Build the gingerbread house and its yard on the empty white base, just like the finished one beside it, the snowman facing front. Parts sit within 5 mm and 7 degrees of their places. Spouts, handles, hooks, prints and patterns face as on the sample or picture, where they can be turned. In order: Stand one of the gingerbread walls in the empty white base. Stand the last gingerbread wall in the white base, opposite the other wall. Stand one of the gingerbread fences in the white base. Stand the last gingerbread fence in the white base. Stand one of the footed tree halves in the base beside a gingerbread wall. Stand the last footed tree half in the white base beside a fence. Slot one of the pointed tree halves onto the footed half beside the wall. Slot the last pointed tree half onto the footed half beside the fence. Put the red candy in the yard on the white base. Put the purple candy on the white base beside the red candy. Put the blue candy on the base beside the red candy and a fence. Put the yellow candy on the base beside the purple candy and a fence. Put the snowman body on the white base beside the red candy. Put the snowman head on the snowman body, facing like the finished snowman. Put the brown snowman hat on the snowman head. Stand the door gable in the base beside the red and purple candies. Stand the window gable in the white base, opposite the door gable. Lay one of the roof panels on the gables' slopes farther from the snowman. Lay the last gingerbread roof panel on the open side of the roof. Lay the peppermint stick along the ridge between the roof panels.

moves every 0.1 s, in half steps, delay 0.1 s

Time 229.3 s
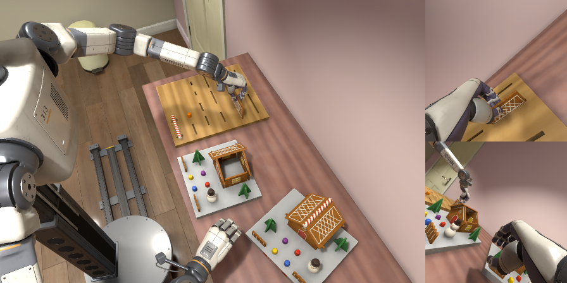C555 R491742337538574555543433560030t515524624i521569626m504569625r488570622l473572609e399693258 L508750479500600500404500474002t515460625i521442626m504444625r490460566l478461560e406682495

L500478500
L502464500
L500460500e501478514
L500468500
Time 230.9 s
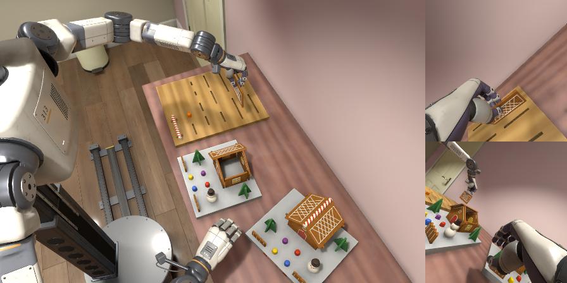C555 R491742337538574555543433560030t515524624i521569626m504569625r488570622l473572609e399693258 L508723473503600501402503481002t515460625i522442625m505444624r490460566l478461560e405673501

L493460442501538487500
L493474442499538488500
L493480440499538486500
L491488439499538486500e493494506
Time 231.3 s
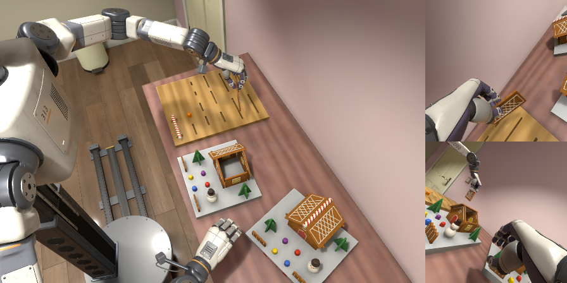C555 R491742337538574555543433560030t515524624i521569626m504569625r488570622l473572609e399693258 L507715462512599500401512508002t515460625i522442625m505444624r490460566l478461560e403671503

L490492435497538486500e497496503
L492496436497536486500e500500500
L492500436495536487500e502502500
L492500436493538487500
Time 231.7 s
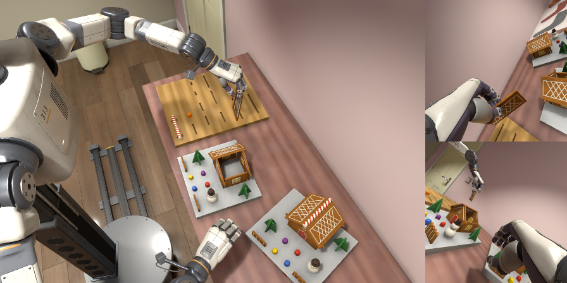C555 R491742337538574555543433560030t515524624i521569626m504569625r488570622l473572609e399693258 L505714448522597494408522532002t515460625i522442625m505444624r490460566l478461560e403671503

L492500438493538487500
L494500438493538487500
L492502436493538487500
L494500438491538488500
